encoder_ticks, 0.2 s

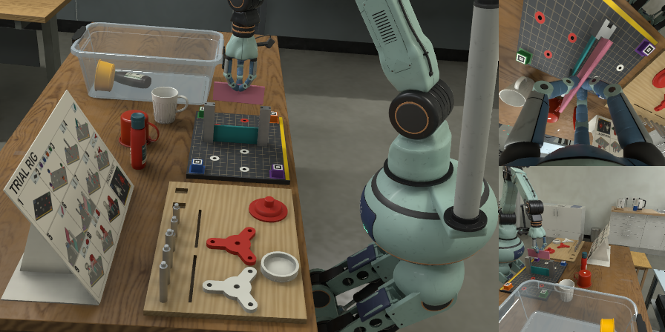R joints 36 18 98 7 55 -130, 384 -281 196, 0 0 -100, 0 100 0, 1, tips 0 -13 146, 5 4 146, -6 4 146. Torso joints 204. Base. Camera 416 1236 862, -5 -85 -52, -100 0 8
2457,2257,3166,2132,2679,571,1,0,-13,146,5,4,146,-6,4,146,204,0,0,2048

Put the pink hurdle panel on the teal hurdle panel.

2428,2247,3187,2076,2651,615,7,0,3,138,-14,-8,132,12,-7,132,204,0,0,2048
